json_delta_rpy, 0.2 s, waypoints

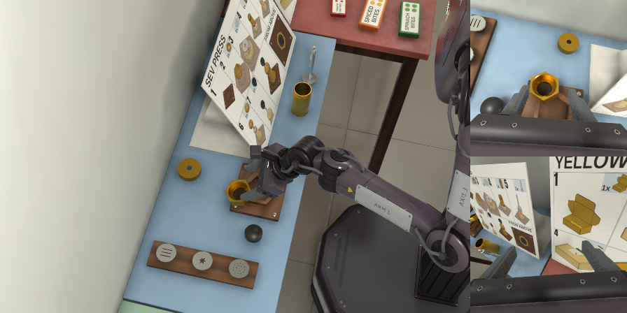R 461 -483 208, 54 54 -65, 52 -82 -25, 110. L 467 156 82, 58 -2 -82, 7 -100 7, 65. Camera 329 955 1500, 11 -52 -85, -97 -22 1

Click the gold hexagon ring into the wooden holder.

{"right": {"position": {"x": 0.2, "y": 0.1, "z": 0.0}, "rotation": {"roll": -0.1, "pitch": -0.1, "yaw": 0.0}}, "left": {"position": {"x": 8.5, "y": 4.9, "z": -4.1}, "rotation": {"roll": -1.7, "pitch": 3.8, "yaw": 1.4}, "grip": 0.71}}
